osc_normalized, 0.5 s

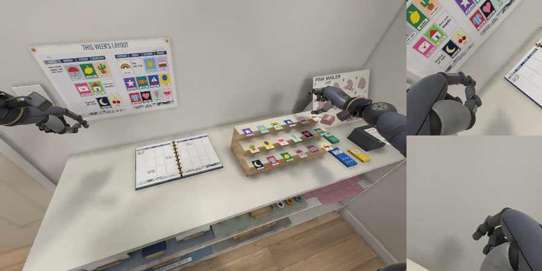R 656 -569 251, 66 9 -74, 74 10 67, 41, tips 15 6 125, 15 82 126, 6 43 75, -10 40 66, -21 39 60. L 520 314 292, 0 0 -100, -99 10 0, 0, tips 33 -78 95, 29 -110 121, 6 -41 64, -10 -37 59, -22 -38 54. Base. Head -9 42. Camera 133 -13 606, 73 -11 -67, -15 -99 0

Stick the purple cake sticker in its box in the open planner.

[-0.087, -0.013, -0.094, 0.000, 0.000, 0.000, 0.70, -0.001, 0.092, 0.000, 0.000, -0.066, 0.003, 0.000, 0.000, 0.000, 0.000, 0.000, 0.000, 0.000, 0.000, 0.000, 0.358, -0.578, -0.294, 0.000, -0.016, -0.252, 1.00, 0.000, 0.000, 0.000, 0.000, 0.000, 0.000, 0.000, 0.000, 0.000, 0.000, 0.000, 0.000, 0.000, 0.000, 0.000, 0.000, 0.000, 0.000, 0.000, 0.000]
